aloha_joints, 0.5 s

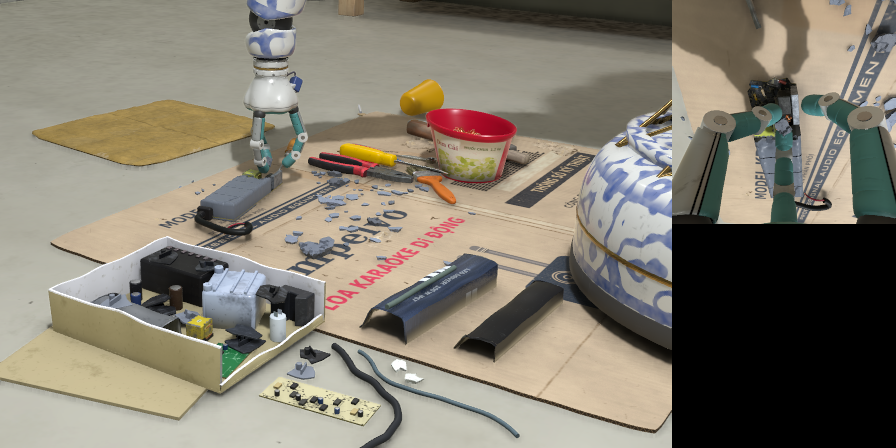R joints 87 19 -24 -4 -30 -18 -134, 562 -626 54, 0 0 -100, -30 95 0, 25, tips 0 -11 145, 23 13 146, -20 11 150. Torso joints 94. Camera 941 930 549, -29 -89 -36, -95 30 2
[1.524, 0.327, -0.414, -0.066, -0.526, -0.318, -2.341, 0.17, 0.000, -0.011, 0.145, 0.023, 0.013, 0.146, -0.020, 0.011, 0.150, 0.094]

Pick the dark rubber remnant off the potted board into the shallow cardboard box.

[1.550, 0.338, -0.433, -0.078, -0.517, -0.316, -2.320, 0.07, 0.000, -0.004, 0.142, 0.023, 0.013, 0.146, -0.010, 0.002, 0.145, 0.094]
